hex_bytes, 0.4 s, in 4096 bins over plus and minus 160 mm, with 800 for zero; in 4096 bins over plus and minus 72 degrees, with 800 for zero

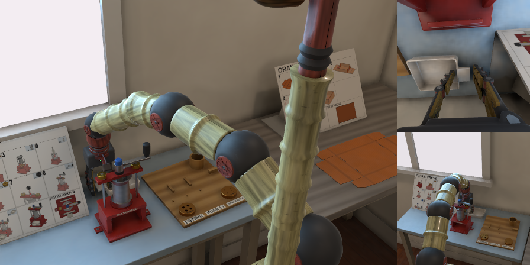R -307 1089 1301, -8 99 15, -87 1 -48, 50. Camera 1118, 2 55 83, 100 -3 0

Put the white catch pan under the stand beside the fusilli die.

8038048017FD809800EC2
